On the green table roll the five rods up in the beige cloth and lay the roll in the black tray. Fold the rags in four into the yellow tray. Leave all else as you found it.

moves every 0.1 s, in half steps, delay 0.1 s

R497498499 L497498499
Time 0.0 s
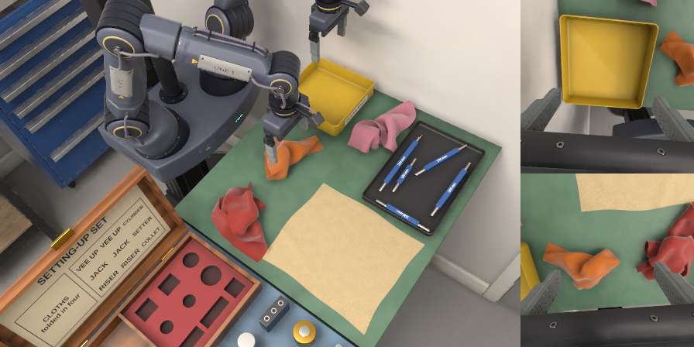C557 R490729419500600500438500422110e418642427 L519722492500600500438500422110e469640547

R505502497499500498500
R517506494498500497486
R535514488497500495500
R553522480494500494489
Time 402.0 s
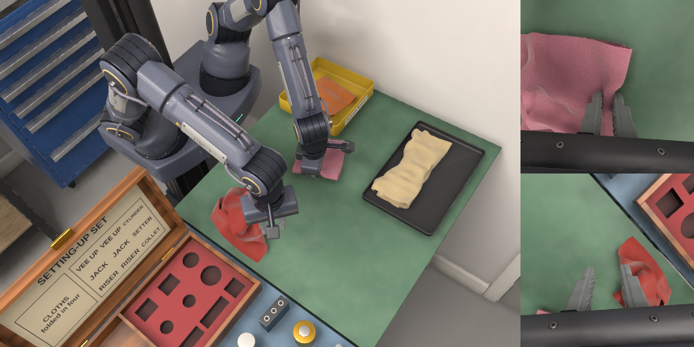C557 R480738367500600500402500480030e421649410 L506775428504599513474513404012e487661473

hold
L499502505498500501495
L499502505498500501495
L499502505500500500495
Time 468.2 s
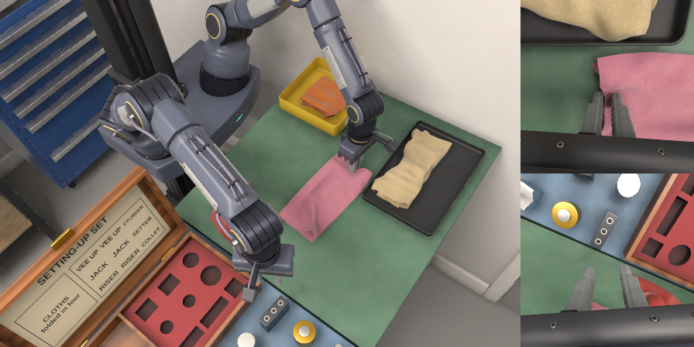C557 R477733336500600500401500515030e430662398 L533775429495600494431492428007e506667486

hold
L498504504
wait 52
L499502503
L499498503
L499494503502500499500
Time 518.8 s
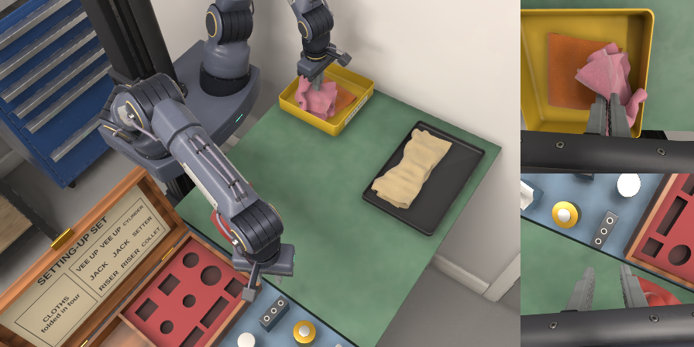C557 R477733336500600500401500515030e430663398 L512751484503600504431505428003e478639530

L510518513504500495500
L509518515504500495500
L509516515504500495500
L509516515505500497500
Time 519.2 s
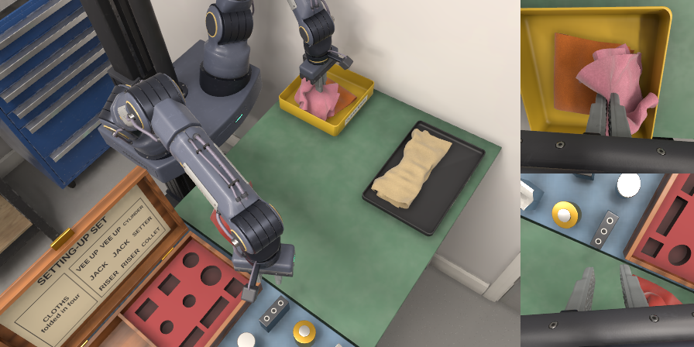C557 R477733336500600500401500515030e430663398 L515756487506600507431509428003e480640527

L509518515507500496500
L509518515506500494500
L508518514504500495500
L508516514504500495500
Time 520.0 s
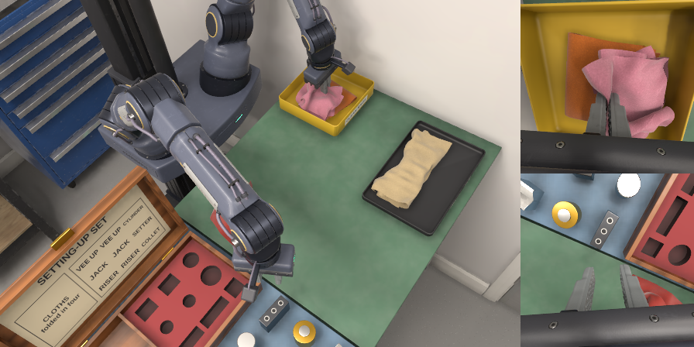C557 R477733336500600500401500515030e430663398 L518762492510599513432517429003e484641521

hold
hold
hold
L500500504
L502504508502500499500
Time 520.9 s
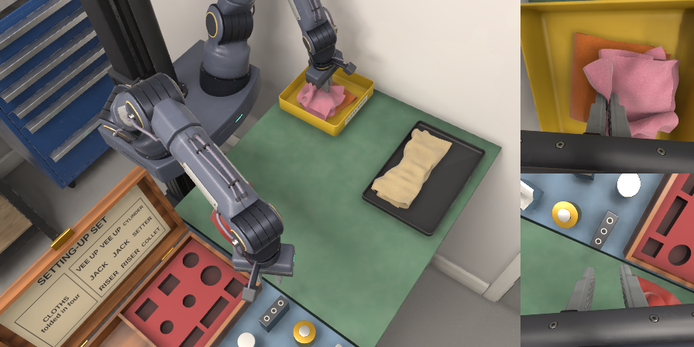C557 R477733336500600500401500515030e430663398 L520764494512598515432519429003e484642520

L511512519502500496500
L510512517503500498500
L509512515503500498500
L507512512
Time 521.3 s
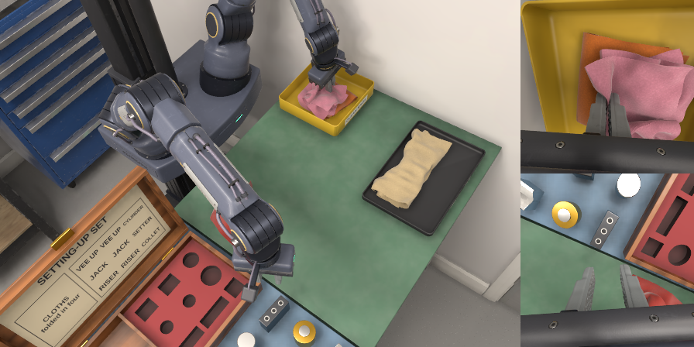C557 R477733336500600500401500515030e430663398 L522767497513598517433521429003e486643518

L506512510
L505512509
L505510509
L502506508502500499510
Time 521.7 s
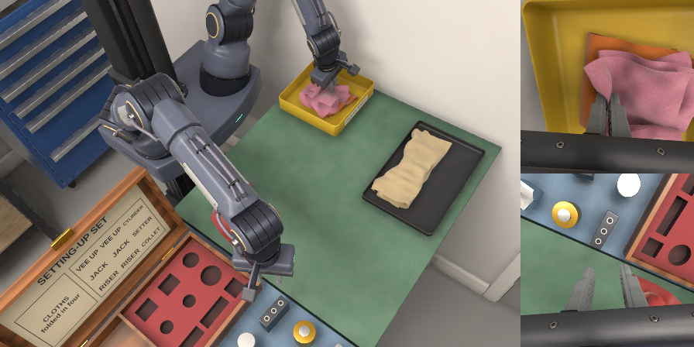C557 R477733336500600500401500515030e430663398 L524770499514598517433522429003e488644516

L501502506502500499506
L500500504502500499510
L503500505
L503500505500500500512
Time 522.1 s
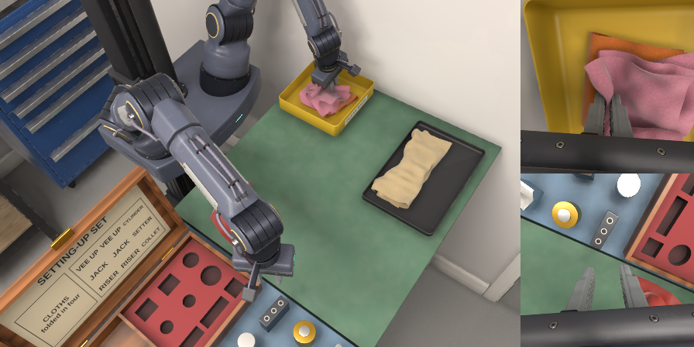C557 R477733336500600500401500515030e430663398 L524770500514597518433523429012e489644515

L503498505
L500498504499500498506
L500498504501500497500
L500498504
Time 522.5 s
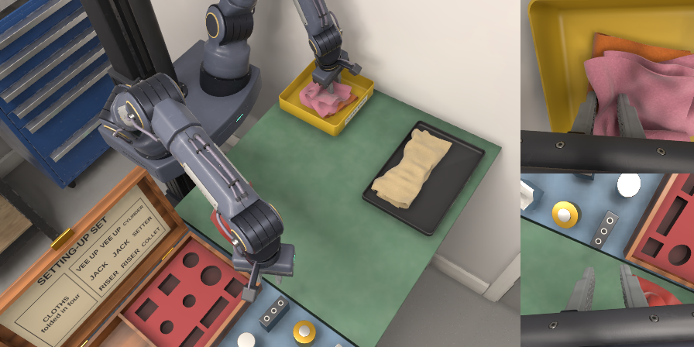C557 R477733336500600500401500515030e430663398 L525770501514597518433523429024e489644516

L502498503
L500498504500500500506
L500498504
hold
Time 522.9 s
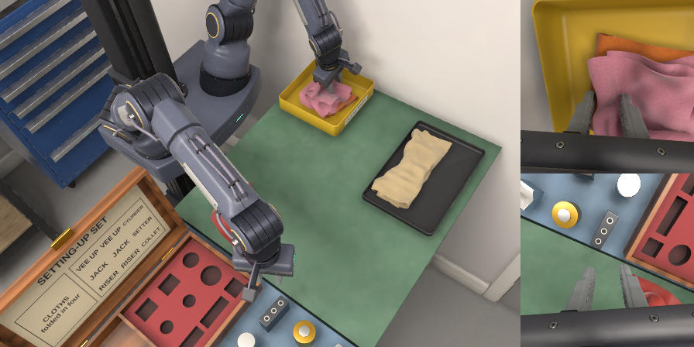C557 R477733336500600500401500515030e430663398 L526770501515597518433524430030e489644516

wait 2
L498496501
L498490501502500499500
L499484503
L499478503
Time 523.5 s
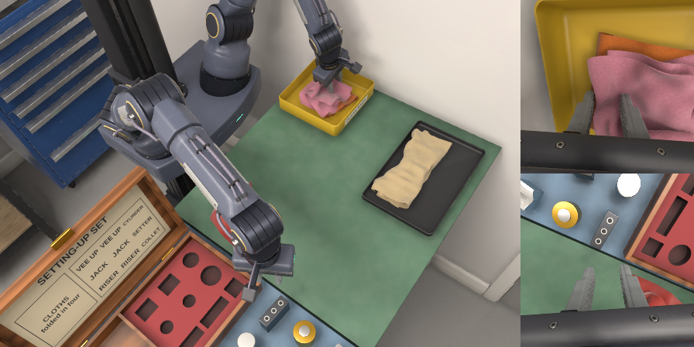C557 R477733336500600500401500515030e430663398 L526769501515597519433524430030e488644516

L498474497499494498500
L495470491499488498500
L491470485496480498500
L489470478493474500505
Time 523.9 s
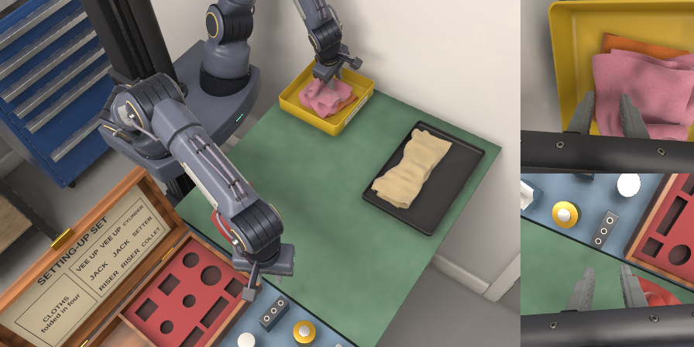C557 R477733336500600500401500515030e430663398 L525763500515597519437525426030e484641521

L484470474491472501500
L484470474490470499500
L483470473490468499500
L485470472490468499500
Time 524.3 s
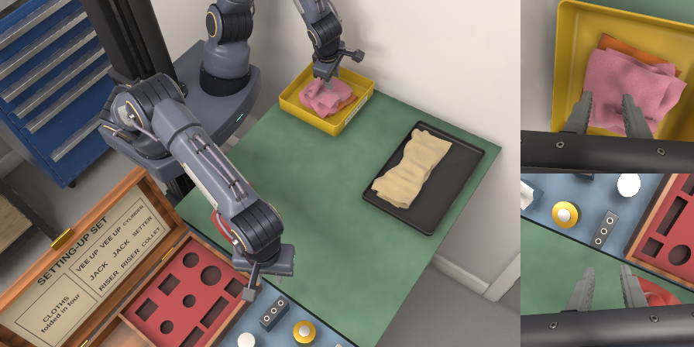C557 R477733336500600500401500515030e430663398 L523757495512598516454520413035e481640524

L486472473491470501500
L487474478491474501505
L490480483493480500500
L491486489495486499500
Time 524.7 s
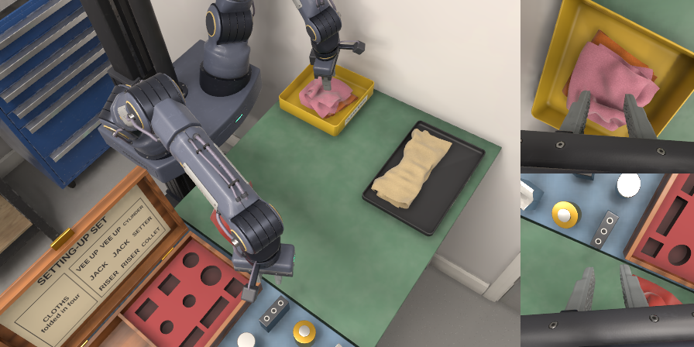C557 R477733336500600500401500515030e430663398 L520752490509599513471515405040e479639526

L495494496
hold
hold
L498500501500494500500
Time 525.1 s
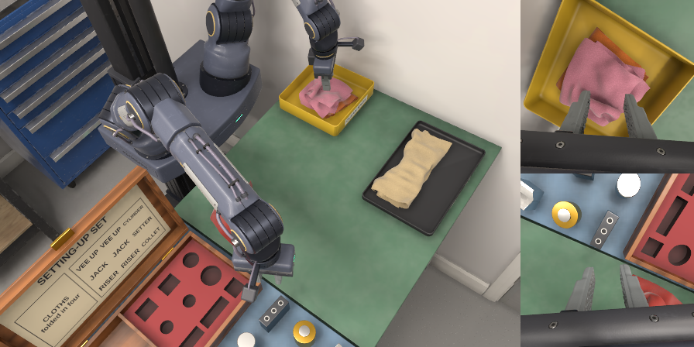C557 R477733336500600500401500515030e430663398 L519751489509599511477513403040e478639527

L496500500498490501500
L494500501498482501500
L489502502497476499500
L489502502497470499500
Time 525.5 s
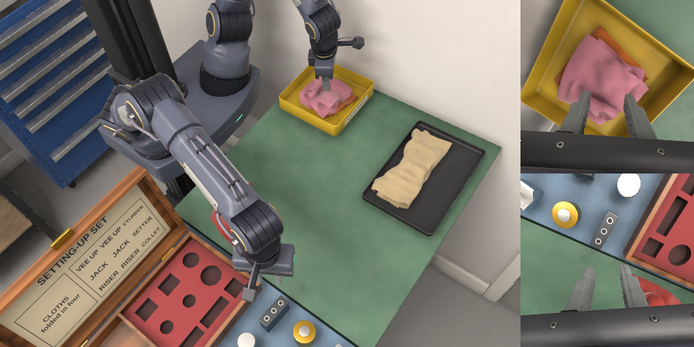C557 R477733336500600500401500515030e430663398 L519751489507599511486512402040e478639527

L488502500496468500500
L489502502496468500500
L488504503497468499500
L488504503497466499500
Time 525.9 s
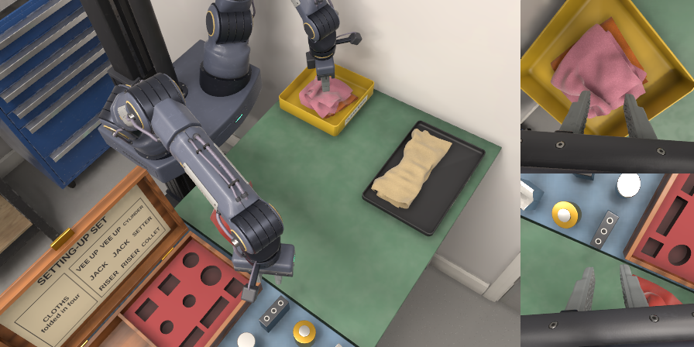C557 R477733336500600500401500515030e430663398 L517752489505599510508509401040e477639526

L488502500497466499500
L488502500496468500500
L488504500496468500500
L488504503496468500500
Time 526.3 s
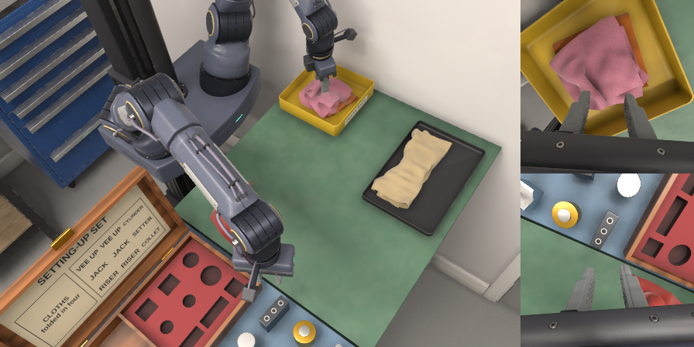C557 R477733336500600500401500515030e430663398 L515753488503600508531507405040e477639526

L488502500497468499500
L488502500497468499500
L488502500497466499500
L488504503496466500500
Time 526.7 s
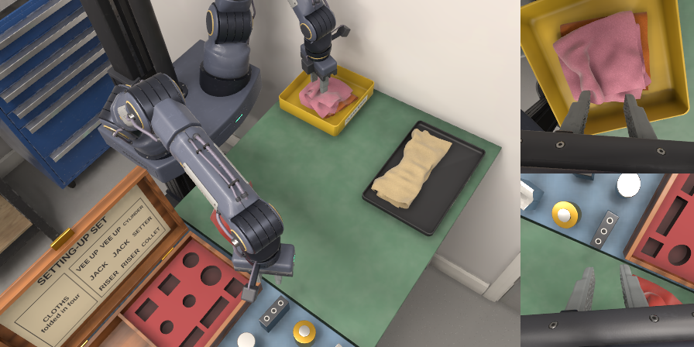C557 R477733336500600500401500515030e430663398 L513753488502600507552505415040e476639526

L488502503495468499500
L489502502496468498500
L488502500497468499500
L488504500496468500500
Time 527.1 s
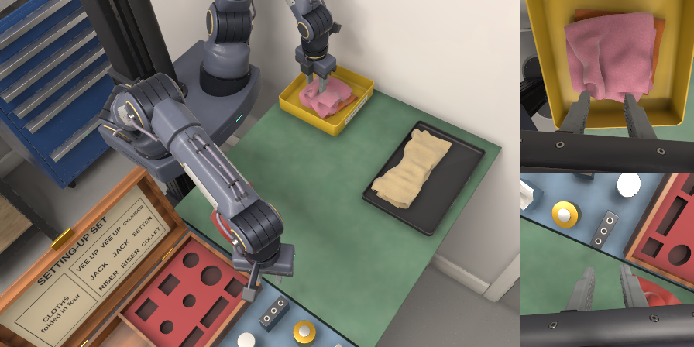C557 R477733336500600500401500515030e430663398 L510754488501600504573502431040e475638527

L489504502496468500500
L489502502497468499500
L488502500497468499500
L488502500497470499500
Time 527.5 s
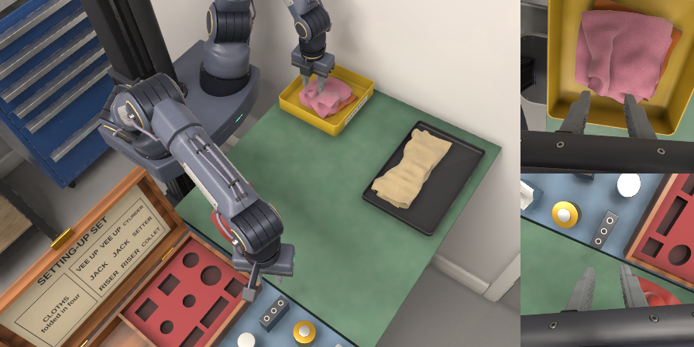C557 R477733336500600500401500515030e430663398 L509755488500600502585501447040e475638527

L489502502496472500500
L492502502497478499500
L494502501498486501500
L496500500500492500500
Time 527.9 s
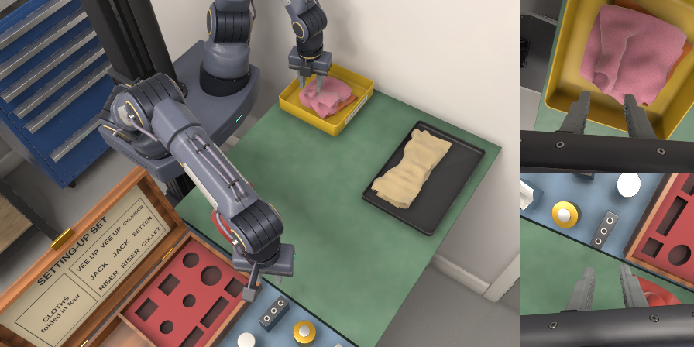C557 R477733336500600500401500515030e430663398 L507756488500600500593500463040e474638528

hold
hold
hold
L499502503498504497500
L499504503496506493495
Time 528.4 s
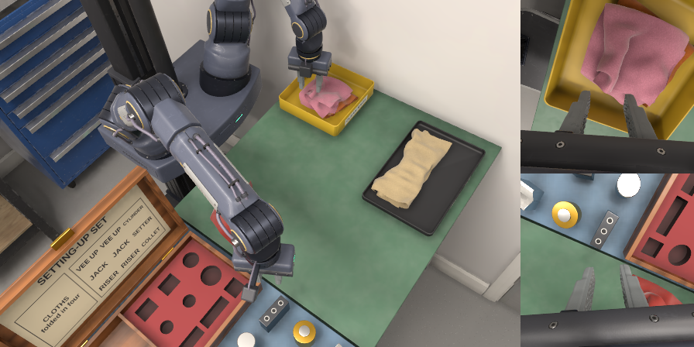C557 R477733336500600500401500515030e430663398 L507756488500600500594500465040e474638528

L502508503492510491500
L504512502490512487490
L502516503491514485500
L501518502491514485500
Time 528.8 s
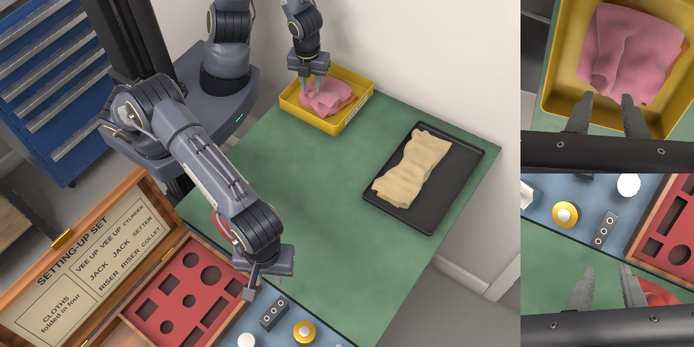C557 R477733336500600500401500515030e430663398 L507758489506600495591493460030e473638530

L502518503492510491500
L502516503496506493500
L501516502
L500516500
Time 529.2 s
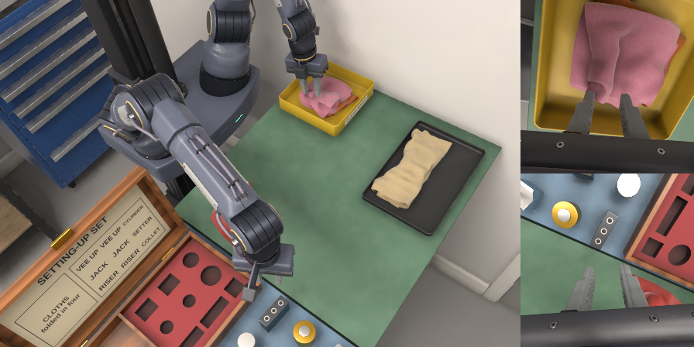C557 R477733336500600500401500515030e430663398 L508761489513599490587483454030e474638529

L500514500
L498512501
L498508501
L498506501
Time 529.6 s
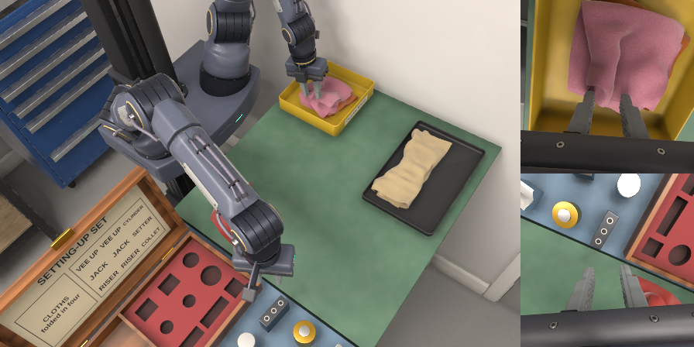C557 R477733336500600500401500515030e430663398 L508765489514598490587483453030e475638524

hold
hold
hold
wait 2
L498500501501500502500
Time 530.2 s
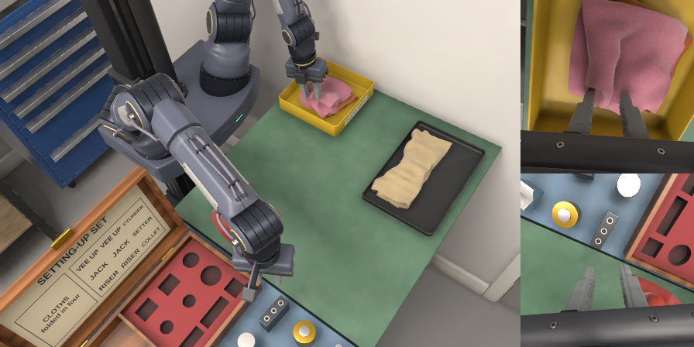C557 R477733336500600500401500515030e430663398 L508765489514598490587483454030e476638523

L498502501502500503500
L499504503504500507500
L501506502508500509500
L500508500509500511500
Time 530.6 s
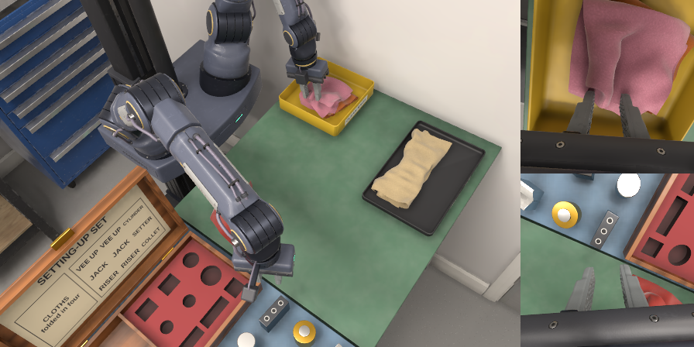C557 R477733336500600500401500515030e430663398 L508766489511599492587487453030e478639521

L497506499509500511500
L497504502505500509500
L498502501503500505500
hold
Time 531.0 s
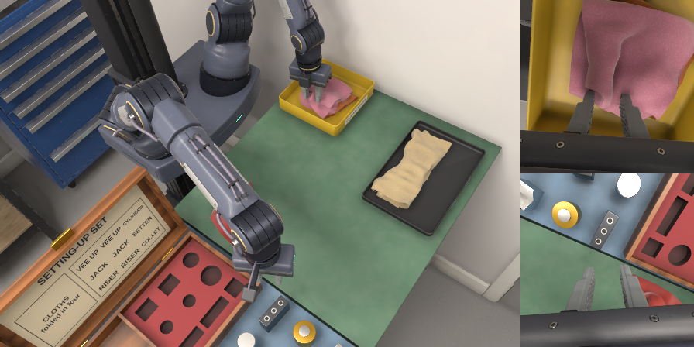C557 R477733336500600500401500515030e430663398 L508768489504600497588495453030e481640519

hold
hold
hold
L499502503502500503500
L499504503503500505500
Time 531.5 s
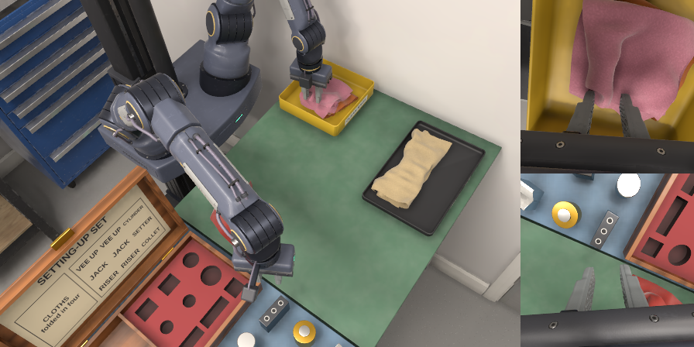C557 R477733336500600500401500515030e430663398 L508768489503600498588496453030e481640518

L500504500504500507500
L498504501503500505500
L498502501504500502500
hold
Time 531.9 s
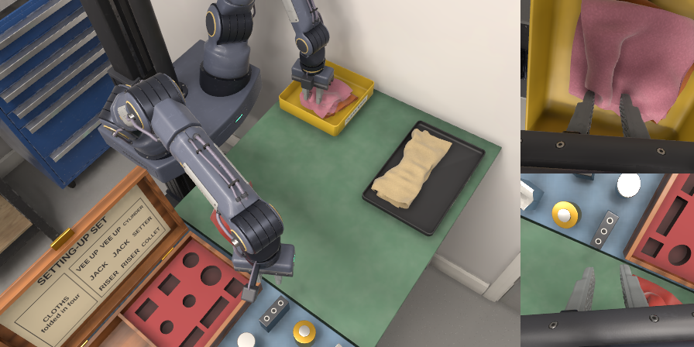C557 R477733336500600500401500515030e430663398 L508769489499600500588501453030e483641516

hold
hold
L497500502500500500496
L497500502500500500490
L495500503500500500490
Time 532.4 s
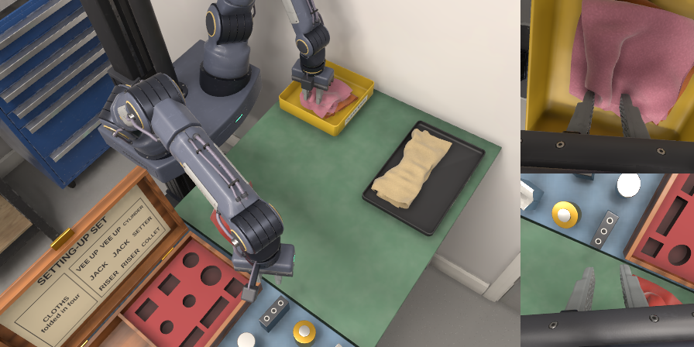C557 R477733336500600500401500515030e430663398 L508769489499600501588502453030e483641516

L495498503
L495498503
L496498505500500500494
L496500505
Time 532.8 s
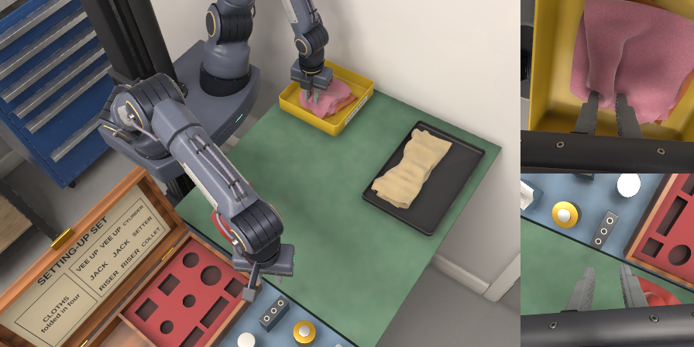C557 R477733336500600500401500515030e430663398 L507769489499600501588502453020e483641516

L495500503500500500490
L495500503
L495500503500500500496
L495498503
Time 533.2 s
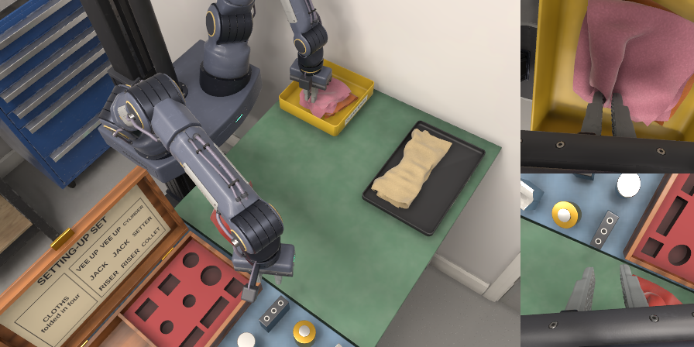C557 R477733336500600500401500515030e430663398 L507769489499600501588502453010e482641516

L495498503500500500497
L495498503
L495500503
L495500503
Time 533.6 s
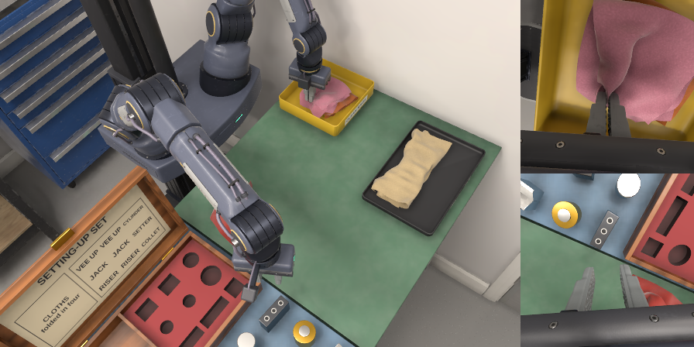C557 R477733336500600500401500515030e430663398 L506769490499600502588502453003e482641517

L495500503
hold
hold
hold
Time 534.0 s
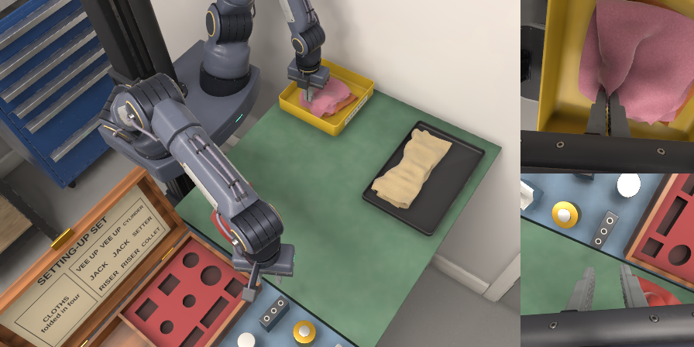C557 R477733336500600500401500515030e430663398 L505769490499600501588502453003e482641517

L498496501
L498492501
L498488501
L497486499
L497482499
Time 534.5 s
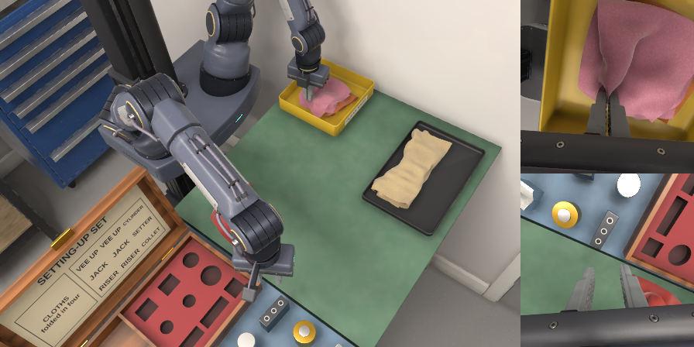C557 R477733336500600500401500515030e430663398 L505767490499600501588502453003e481640518

L497480499
L498480501
L498482501
L498486501
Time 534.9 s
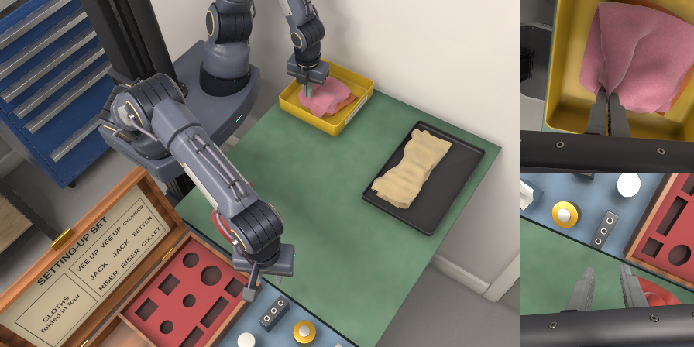C557 R477733336500600500401500515030e430663398 L505764490499600501588502453003e479639522

L497490499
hold
hold
hold
L497498502497500499500
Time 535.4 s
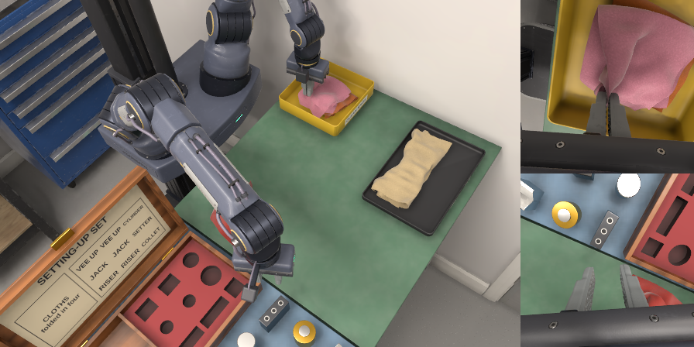C557 R477733336500600500401500515030e430663398 L505762490499600501588502453003e477639524

L495496503
L492492502498500497500
L489488502497500495500
L488486503496500493500
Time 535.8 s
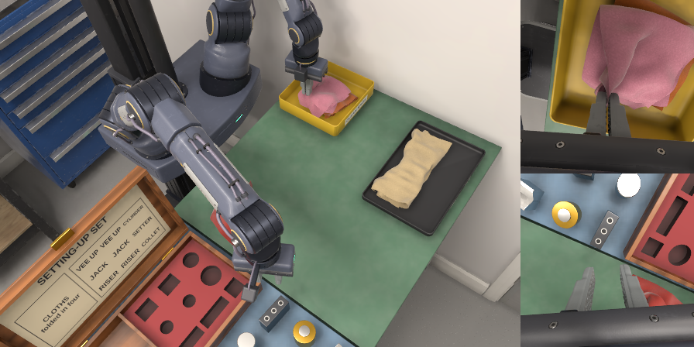C557 R477733336500600500401500515030e430663398 L504761490500600500588500453003e476639526

L484486505493500492500
L483490503493500492500
L481494504494500494500
L481498504496500493500
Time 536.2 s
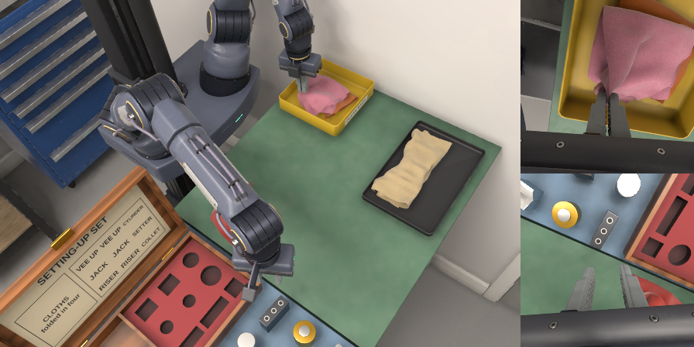C557 R477733336500600500401500515030e430663398 L500759490506600495588493453003e472638534

L481500504496500493500
L481502504495500496500
L483502503495500496500
L486502504
